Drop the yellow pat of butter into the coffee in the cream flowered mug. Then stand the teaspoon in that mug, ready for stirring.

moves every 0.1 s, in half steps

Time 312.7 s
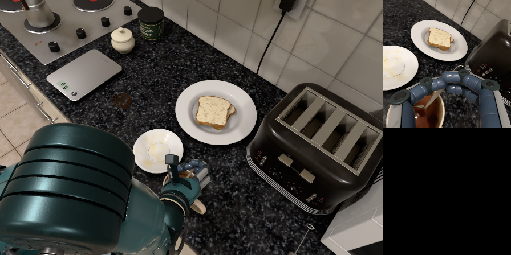C556 R504637314533543584591462483000t500493608i510501608m490505610e475556267

R499540497
R499534497
R499528497
R499520497
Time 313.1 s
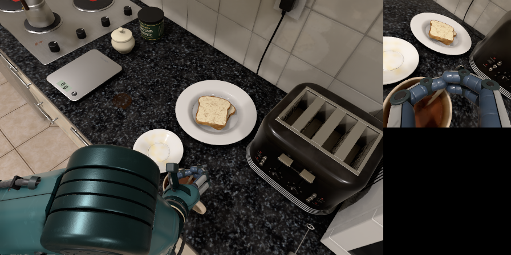C556 R504645314533544584591462483000t500493608i510501608m490505610e479563266

R499514497
hold
hold
R499500497t500502499i500500501m500497499
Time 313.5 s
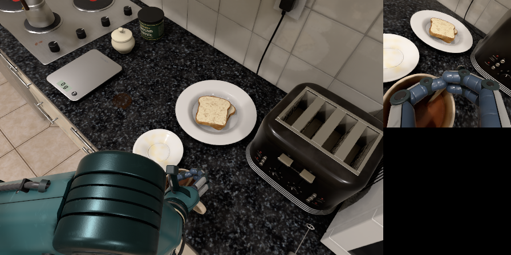C556 R504647314533544583591462483000t500493608i510501608m490505610e480565266

Rt500502498m500497498
Rt500503498i500499500m500496498
hold
hold
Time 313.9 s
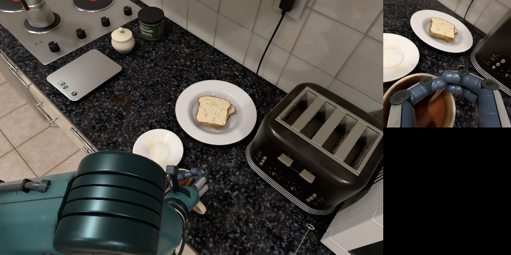C556 R504647314533544583591462483000t500493608i510501608m490504610e481565266

hold
hold
hold
Rt500501498i500503500m500499498
